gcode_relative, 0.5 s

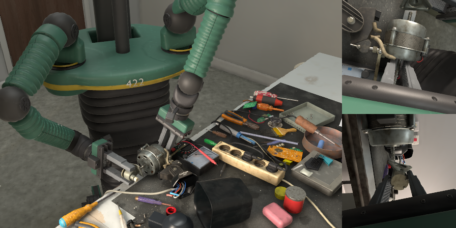R 394 -72 51, 83 56 -2, -8 15 99, 37. L 310 59 50, -11 -30 -95, -81 -53 26, 17. Camera 1252 -207 796, -81 25 -53, 30 95 -1

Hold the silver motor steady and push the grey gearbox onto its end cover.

T1 G91 G1 X-4.0 Y5.5 Z-2.7 A-11.9 B-8.3 C1.0 S0.0
T2 G91 G1 X0.1 Y0.4 Z0.6 A0.0 B0.0 C0.0 S0.0
